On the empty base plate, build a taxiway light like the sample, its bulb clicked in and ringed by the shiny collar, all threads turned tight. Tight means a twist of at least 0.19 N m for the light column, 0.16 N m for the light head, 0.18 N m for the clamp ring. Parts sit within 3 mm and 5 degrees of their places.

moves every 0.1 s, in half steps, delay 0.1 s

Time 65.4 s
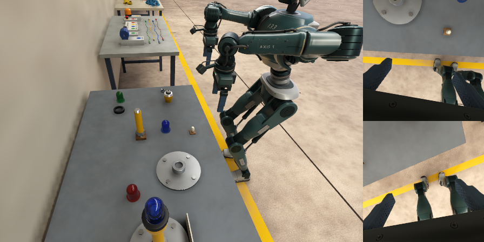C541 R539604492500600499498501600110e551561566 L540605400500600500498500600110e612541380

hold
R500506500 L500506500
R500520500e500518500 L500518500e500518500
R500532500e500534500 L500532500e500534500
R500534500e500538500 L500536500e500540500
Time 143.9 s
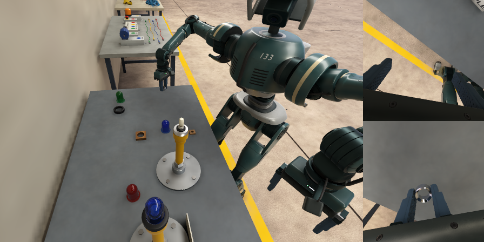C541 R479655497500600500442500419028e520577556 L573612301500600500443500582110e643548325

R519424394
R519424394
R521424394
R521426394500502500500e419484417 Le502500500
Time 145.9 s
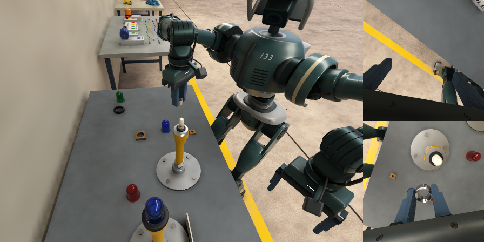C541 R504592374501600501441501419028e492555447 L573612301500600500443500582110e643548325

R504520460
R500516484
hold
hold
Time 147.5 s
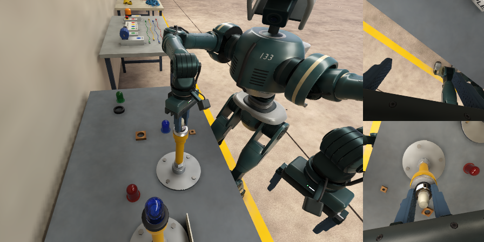C541 R506608364501600500441500419028e496562438 L573612301500600500443500582110e643548325

hold
R500504500500500502515
hold
hold
hold
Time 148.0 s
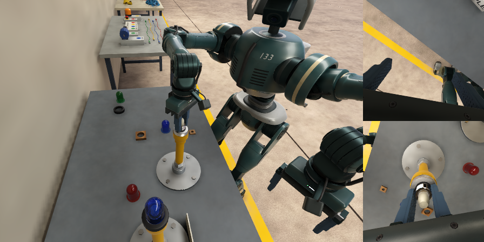C541 R506608364500600500441500419028e496562438 L573612301500600500443500582110e643548325

hold
hold
hold
hold
R500488500500500500520
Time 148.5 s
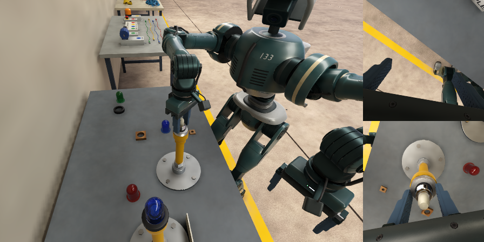C541 R506608364500600500441500419043e496562438 L573612301500600500443500582110e643548325

R500470500
R500452500
R498440500
R492440508
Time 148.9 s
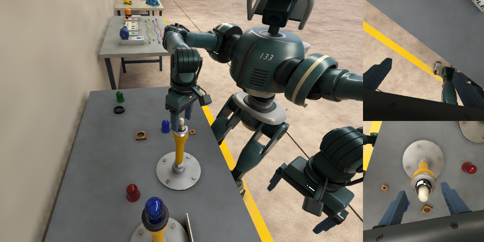C541 R506602364500600500441500419063e497560438 L573612301500600500443500582110e643548325

R480452522
R464476540
R451502560
R447530579
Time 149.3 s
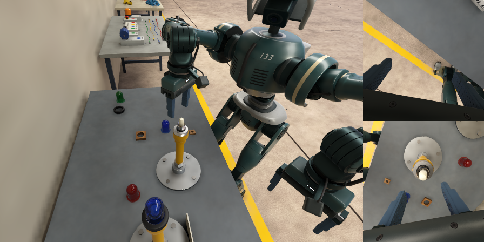C541 R501593368500600500441499419063e495555442 L573612301500600500443500582110e643548325

R449558591
R459580596
R469594592
R481602588502500498500
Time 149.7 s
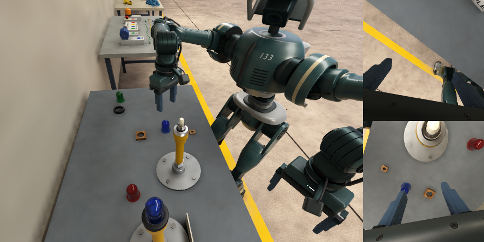C541 R491604387499600499441499419063e483561461 L573612301500600500443500582110e643548325

R491606584
R495608582e483544582
R499610580
R501604576
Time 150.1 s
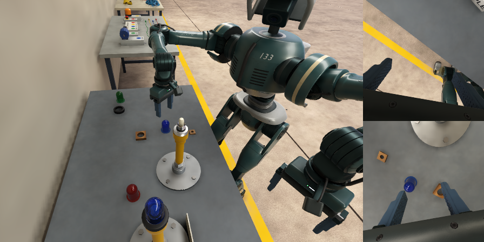C541 R488626405500600500441500419063e477572480 L573612301500600500443500582110e643548325

R501594570
R497574558
R496550544
R496528528
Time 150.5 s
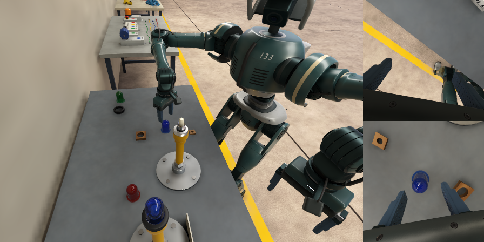C541 R488647420500600500441500419063e477581494 L573612301500600500443500582110e643548325

hold
R500502502
hold
hold
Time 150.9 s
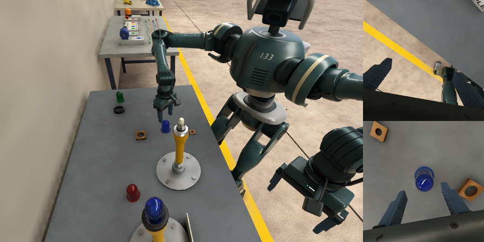C541 R488650424500600500441500419063e478582497 L573612301500600500443500582110e643548325

R500520498
R500542498
R500564496500498500500
R500572496
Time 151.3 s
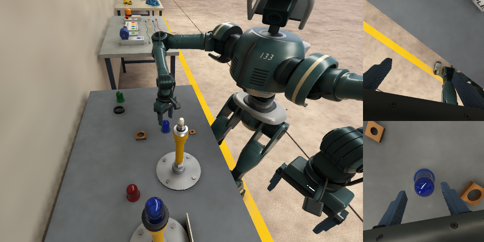C541 R488656423500600500441500419063e478584497 L573612301500600500443500582110e643548325

R500560498
R500538498e500510494
R500518498
hold
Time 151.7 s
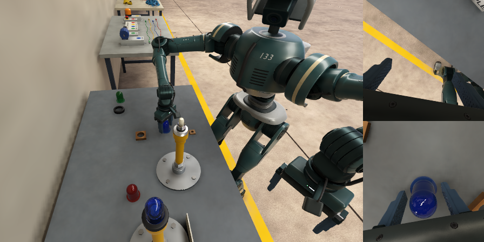C541 R488668423500600500442500419063e478590494 L573612301500600500443500582110e643548325

hold
R500500500500500500472
hold
hold
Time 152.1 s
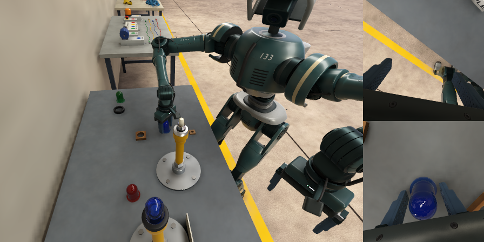C541 R487668423500600500442500419053e478590494 L573612301500600500443500582110e643548325

hold
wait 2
R500498500500500500494
R500490500
R500480500
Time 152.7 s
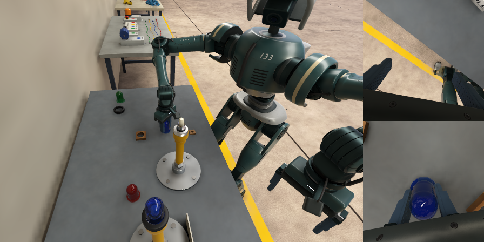C541 R488668423500600500442500419040e478590494 L573612301500600500443500582110e643548325

R500476500
R500476500
R500486500
hold
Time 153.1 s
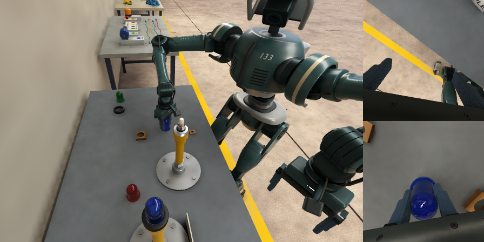C541 R488663423500600500442500419040e478588495 L573612301500600500443500582110e643548325

hold
hold
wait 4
R502482498
R502460494
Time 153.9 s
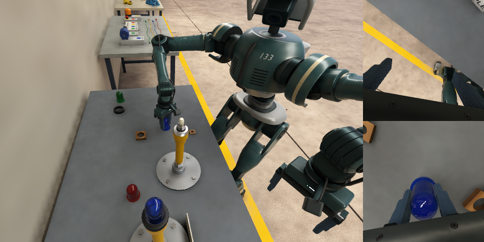C541 R488663423500600500442500419040e478588495 L573612301500600500443500582110e643548325

R504434484
R508412474
R510392462
R512382456e498444460 Le500498500
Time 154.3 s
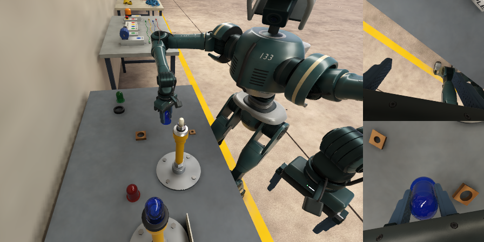C541 R489647419500600500442500419040e477583493 L573612301500600500443500582110e643548325

R514378450e500440452
R517380446500502500500e505442446
R519384440e509446440
R519386436e515446434
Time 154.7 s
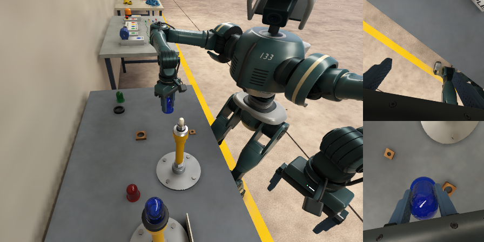C541 R492621408500600500441500419040e477570483 L573612301500600500443500582110e643548325

R521390430e523444426
R523394424
R525402416
R527414408e555436413
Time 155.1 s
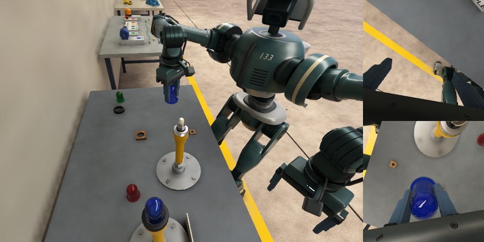C541 R497597392500600500441501419040e482558467 L573612301500600500443500582110e643548325

R529438406e561446413
R527464410e559472419
R523498420
R519522434
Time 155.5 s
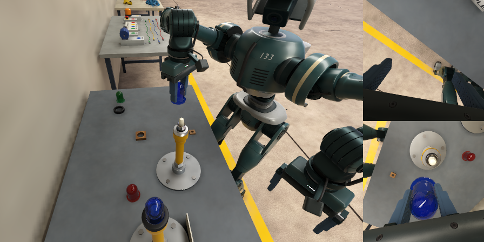C541 R503585373500600501441501419040e494548448 L573612301500600500443500582110e643548325

R510536458
R504536478
R502522490
hold
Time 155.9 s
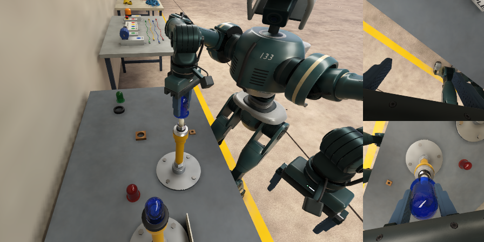C541 R505592365500600500441500419040e499551438 L573612301500600500443500582110e643548325

hold
hold
R500506498
R502514494
R502524496
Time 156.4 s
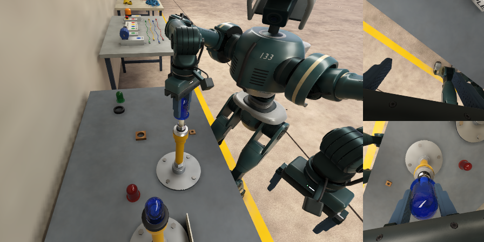C541 R506593364500600500441500419040e499552438 L573612301500600500443500582110e643548325

R500532498
R500540500
R500544500
R500536500
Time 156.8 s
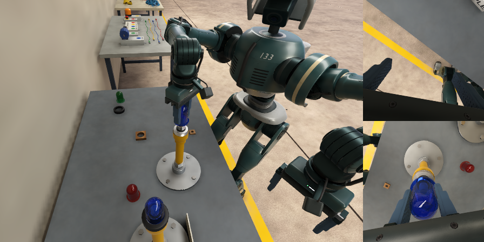C541 R506600364500600500441500419040e498555438 L573612301500600500443500582110e643548325

R500528500
R500522502
R500518502
R500510500
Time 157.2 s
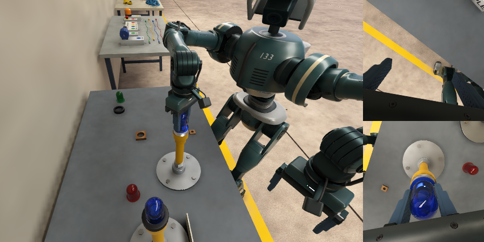C541 R506607364500600500441500419040e497559438 L573612301500600500443500582110e643548325

hold
hold
R500504500500500500515
hold
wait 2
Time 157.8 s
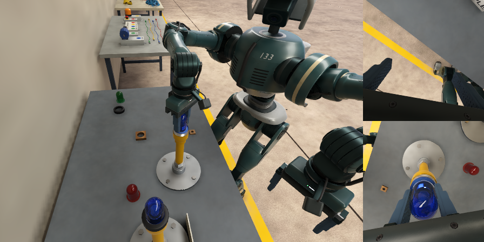C541 R506607364500600500441500419040e497559438 L573612301500600500443500582110e643548325

hold
R500502498
hold
hold
R500490500500500500527
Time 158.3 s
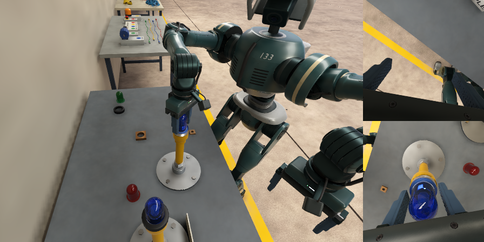C541 R506608364500600500441500419055e497559438 L573612301500600500443500582110e643548325

R500472500500498500500
R500452500500496500500
R500434500500492500500
R498432502500490500500
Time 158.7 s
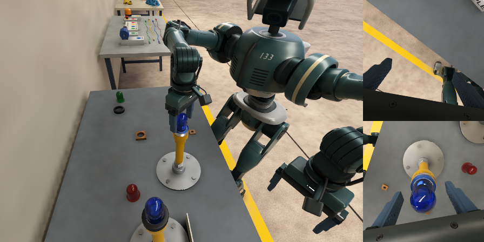C541 R506602364500600500442500418081e498556438 L573612301500600500443500582110e643548325

R494444506500490500500
R476464516500486500500
R452478532500480500500
R427496551500470500500
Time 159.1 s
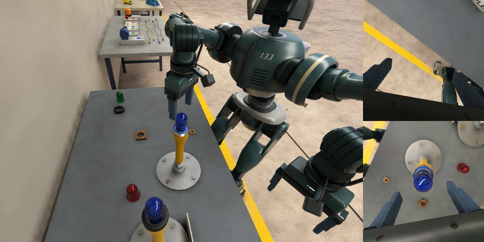C541 R502590366500600500452500413082e498551441 L573612301500600500443500582110e643548325

R411512567500460500500
R405528575500452498500
R405540579500450498500
R407548581502450500500
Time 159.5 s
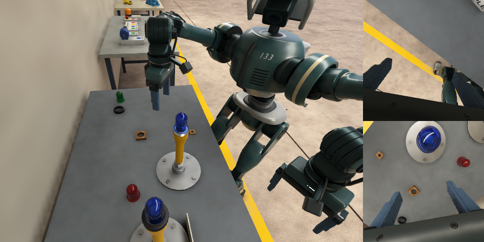C541 R486592378500600499476500403082e489554452 L573612301500600500443500582110e643548325

R411554583502450500500
R417560583500448500500
R421566585500448500500
R427570585500450500500
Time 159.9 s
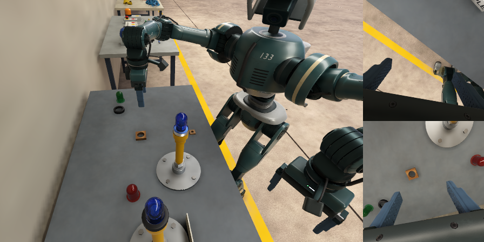C541 R467603396500600500513500401082e480561470 L573612301500600500443500582110e643548325

R431572583500450500500
R433576583502450500500
R435578583502450500500
R439580585500448500500
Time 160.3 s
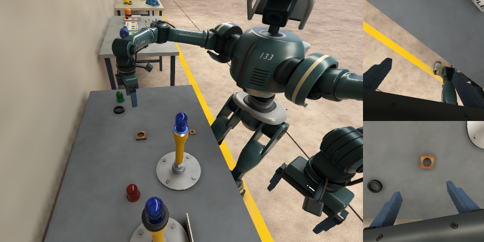C541 R451619415500600500549500413082e477570485 L573612301500600500443500582110e643548325

R443582585500448500500
R443584585500448500500
R445584583500450500500
R445584585500452500500
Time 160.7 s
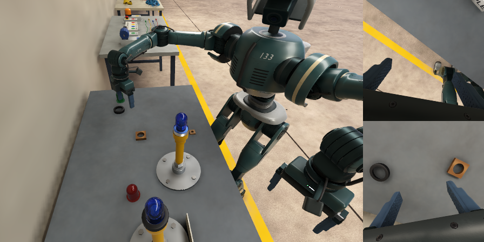C541 R439637433500600500578500437082e477578497 L573612301500600500443500582110e643548325

R445584585500454500500
R445576581500460500500
R449566573500472500500
R455550560500484500500
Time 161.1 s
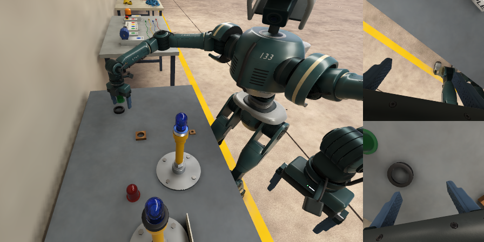C541 R427655451500600500594500466082e479585503 L573612301500600500443500582110e643548325

R468534542
R480518524
hold
R498502502
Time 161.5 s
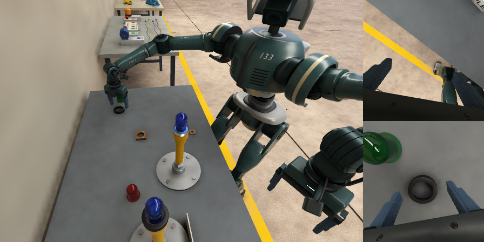C541 R419663461500600500596500472082e479589503 L573612301500600500443500582110e643548325

hold
R500500500
R500508496
R498522490
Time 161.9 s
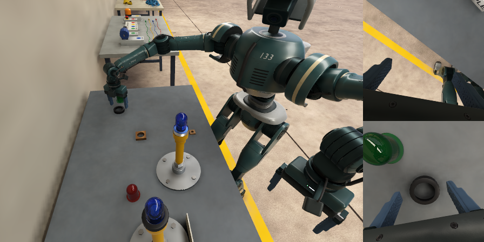C541 R419663461500600500596500472082e479589503 L573612301500600500443500582110e643548325

R498532488
R498530490
R498522494
hold
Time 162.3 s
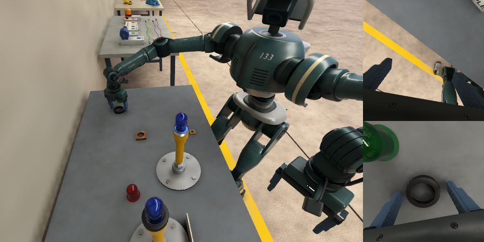C541 R418669459500600500596500472082e479592499 L573612301500600500443500582110e643548325

hold
hold
R500500500500500500470
hold
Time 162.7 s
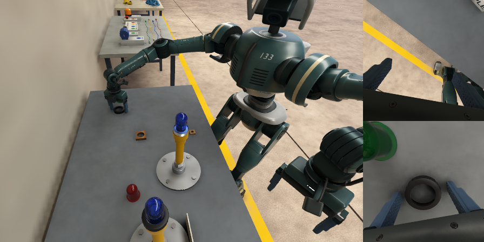C541 R418670459500600500596500472079e479593498 L573612301500600500443500582110e643548325

hold
hold
hold
hold
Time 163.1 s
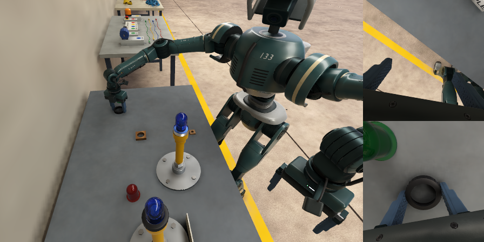C541 R418670459500600500596500472059e479593498 L573612301500600500443500582110e643548325

R500494500
R500484500
R500478500500500500490
R500476500
R500482500
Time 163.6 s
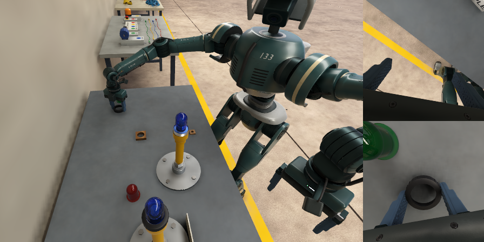C541 R418667459500600500596500472058e479592499 L573612301500600500443500582110e643548325

hold
hold
hold
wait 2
R510490490500498500500
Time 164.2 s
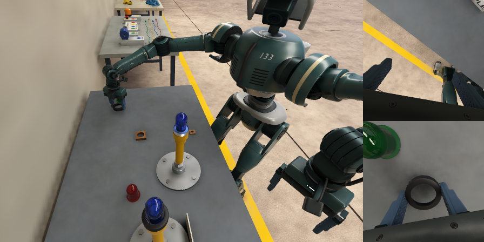C541 R418665459500600500596500473058e479591500 L573612301500600500443500582110e643548325

R522476476500496500500e498480510
R536456460500486500500
R549438446500472500500
R557420439500448498500
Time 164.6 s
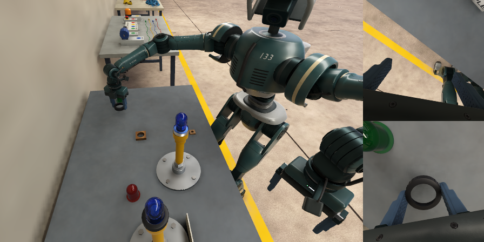C541 R423660454500600500597500477058e479587502 L573612301500600500443500582110e643548325

R559408435500426498500
R561402435500414498500
R561400435500408498500
R561400433500406498500
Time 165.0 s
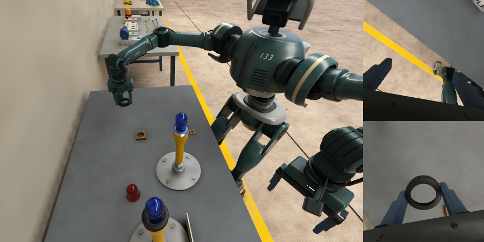C541 R435641441499600500596501527058e478580502 L573612301500600500443500582110e643548325

R561402433500408498500
R561404433500408498500
R563406431500408498500e498454450
R565408427500408498500
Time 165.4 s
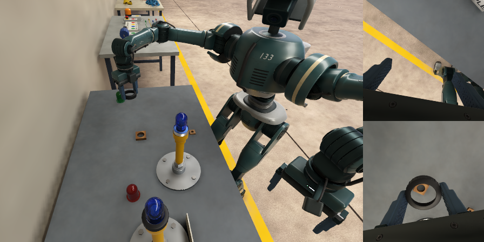C541 R449619426499600500556500583058e477572496 L573612301500600500443500582110e643548325

R567412425500408498500
R569418423500406498500
R573424421500406498500
R577430417500408498500e525446422
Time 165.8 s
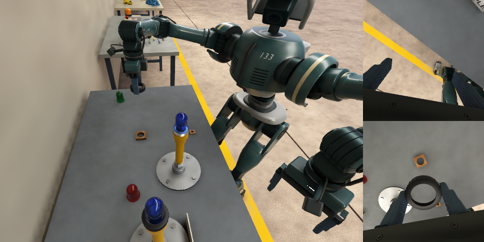C541 R463600410500600500490500600058e478562482 L573612301500600500443500582110e643548325

R581438413500408500500e533442420
R583448411498406500500e539450416
R585460409500408498500e545464410
R585474405500412500500e551478407
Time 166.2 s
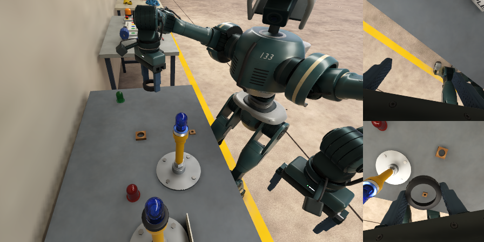C541 R481587392500600500428500570058e485552464 L573612301500600500443500582110e643548325

R587490403498418500500
R581510413498438500500
R569524427500460500500
R544532450500478500500
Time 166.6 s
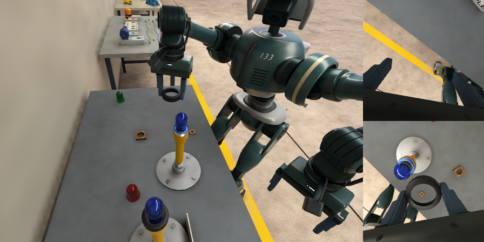C541 R499584371500600500402500519058e496549444 L573612301500600500443500582110e643548325

R524530472
R510520490
hold
hold
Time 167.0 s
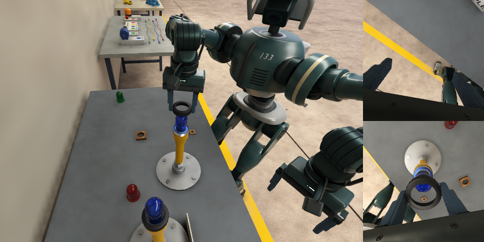C541 R506590364500600500400500509058e500552437 L573612301500600500443500582110e643548325

hold
hold
R498516500
R498532498
R498542498
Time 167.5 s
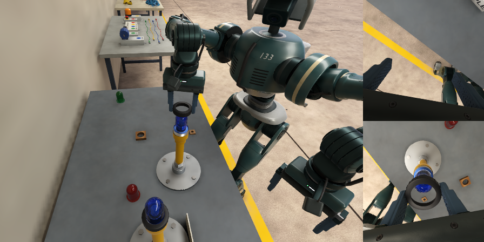C541 R506591364500600500400500509058e499553437 L573612301500600500443500582110e643548325

R500544500
R502546500
R500546500500498500500
R500542500
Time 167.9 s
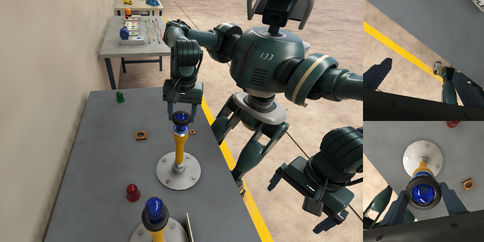C541 R506601364500600500400500510058e497557438 L573612301500600500443500582110e643548325

R500536500
R500528500
R500520500500508500500
R500510500500550500500
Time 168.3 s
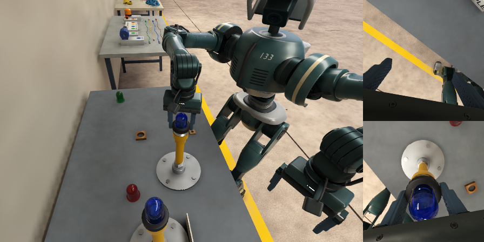C541 R506609364500600500400500509058e496562438 L573612301500600500443500582110e643548325

R500506500500596500500
R500506500500618500500
R500506500500622502500e502488504
R500506498500622502500
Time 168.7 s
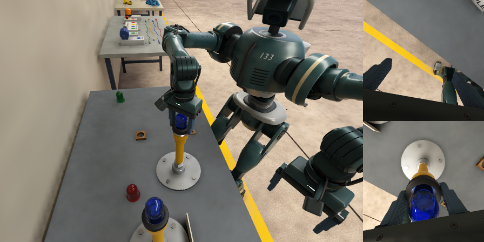C541 R506610364500600500429500570058e496560438 L573612301500600500443500582110e643548325

R500506498500622502500
R500506498500622502500
R500506498500622502500
R500506498500622502500
